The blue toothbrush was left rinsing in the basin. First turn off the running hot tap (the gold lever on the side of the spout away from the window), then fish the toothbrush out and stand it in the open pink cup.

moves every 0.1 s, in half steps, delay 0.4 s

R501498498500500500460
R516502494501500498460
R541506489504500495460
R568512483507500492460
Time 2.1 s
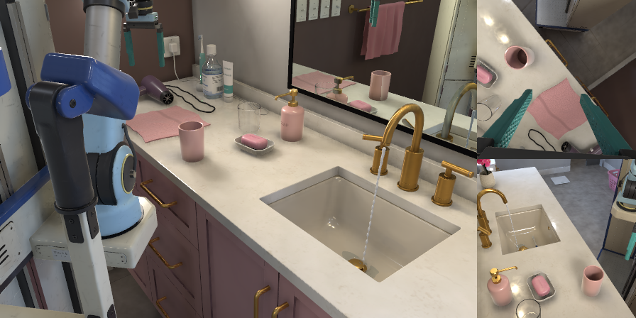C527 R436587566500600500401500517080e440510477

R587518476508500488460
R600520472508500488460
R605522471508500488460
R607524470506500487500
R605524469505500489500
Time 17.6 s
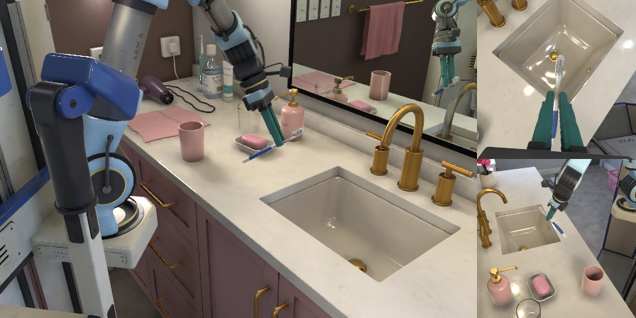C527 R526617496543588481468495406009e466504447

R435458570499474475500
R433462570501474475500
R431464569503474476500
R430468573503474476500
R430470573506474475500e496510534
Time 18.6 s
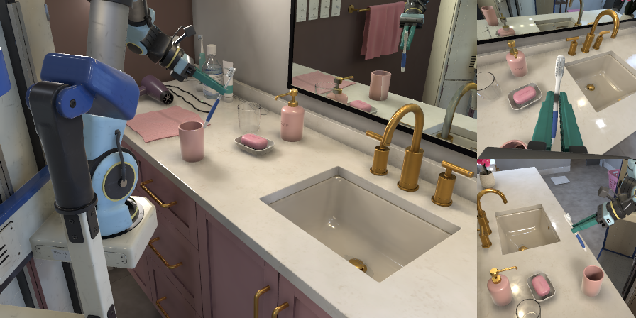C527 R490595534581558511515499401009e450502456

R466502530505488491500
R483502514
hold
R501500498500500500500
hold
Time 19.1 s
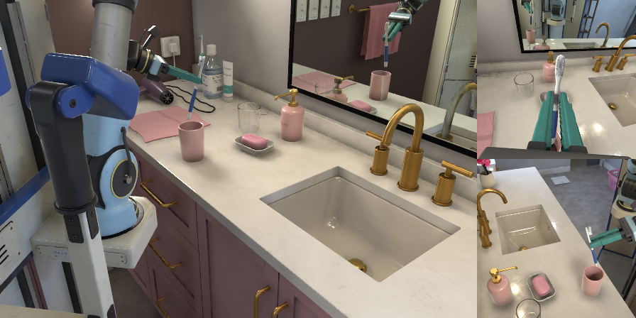C527 R473593551585542532535500406009e448507470

R501502498
R502520501
R504542501
R504562501
R502574501
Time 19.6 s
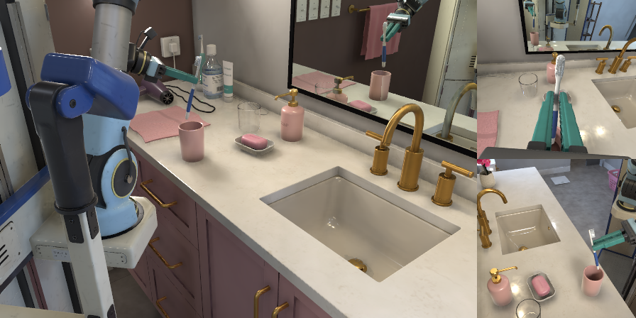C527 R472594552585541532535500406009e448508471

R504578501e518544564
R504574501e518546560
R504560501500500500500
R504544501
R504532501
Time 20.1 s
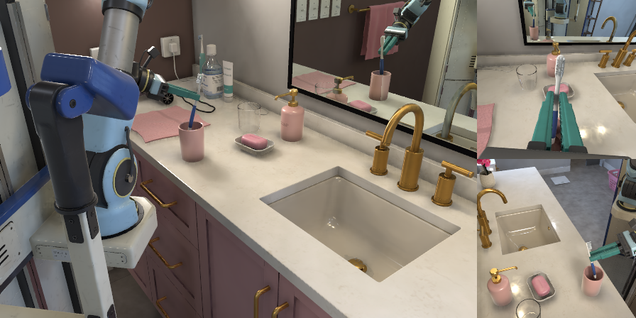C527 R473609552585541532535500406009e450513480

R504524499
R502512499
hold
hold
R500500500
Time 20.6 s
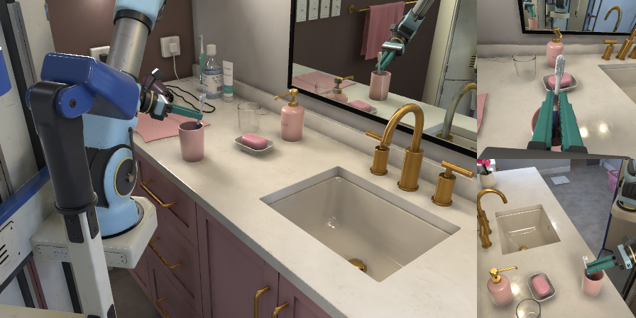C527 R474622553586541532535500406009e453522491

R500504500500500500527
hold
hold
hold
hold
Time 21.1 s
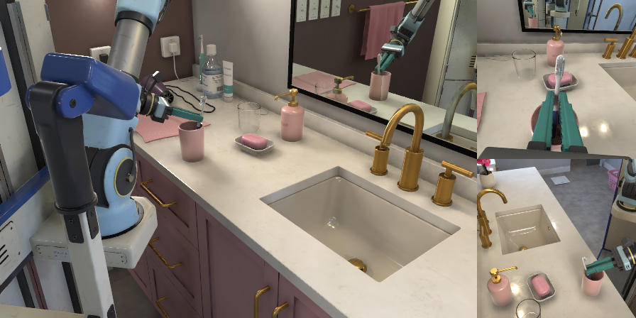C527 R474623553585541532535500406009e453523493

hold
R497496497
R482484490
R463470485500500500540
R449456481500500500540
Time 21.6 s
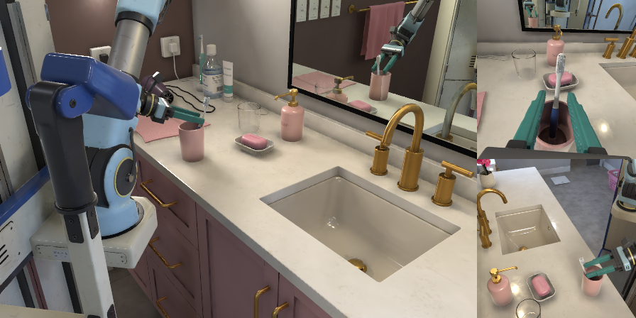C527 R474624553585541532535500406036e453524493

R444446477500500500540
R444434477500500500532e474466461
R448430478e478466456
R461440482
R474458488
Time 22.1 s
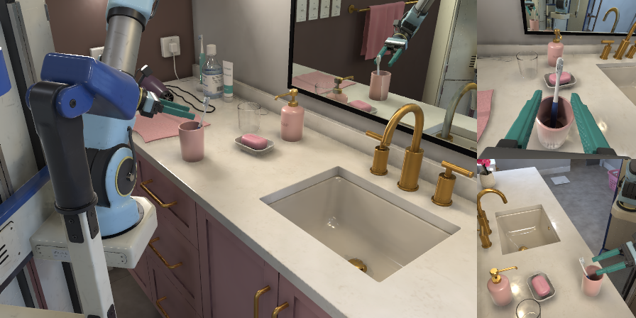C527 R466617550585541532535500406053e449520490

R489478495
hold
hold
hold
hold
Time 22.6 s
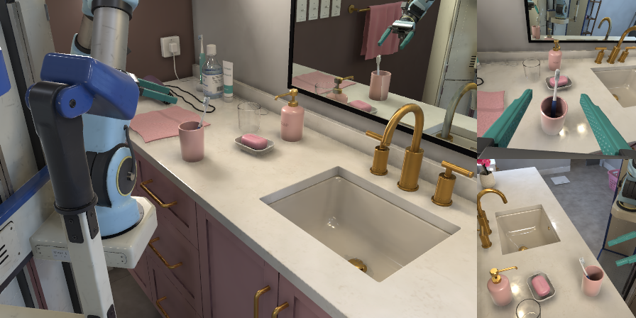C527 R455602545585541532535500406080e443512479

hold
hold
hold
hold
hold
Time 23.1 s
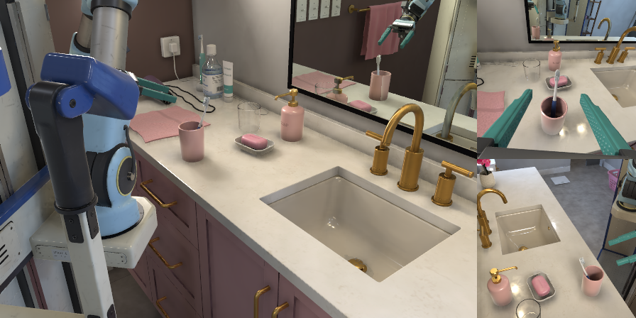C527 R455602545585541532535500406080e443512479

hold
hold
hold
hold
hold
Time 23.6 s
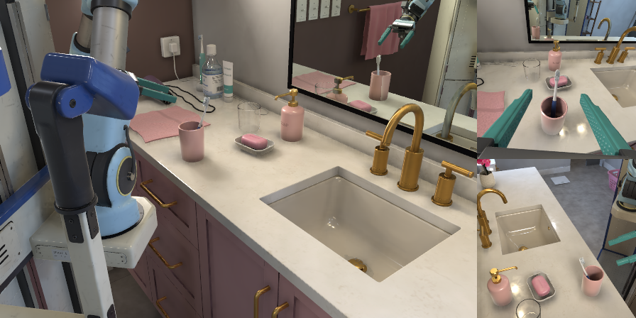C527 R455602545585541532535500406080e443512479

hold
hold
hold
hold
hold
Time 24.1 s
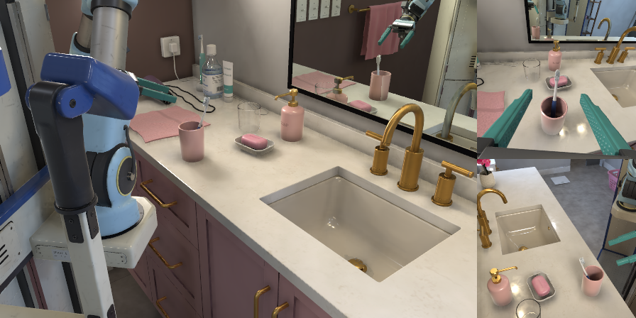C527 R455602545585541532535500406080e443512479

done
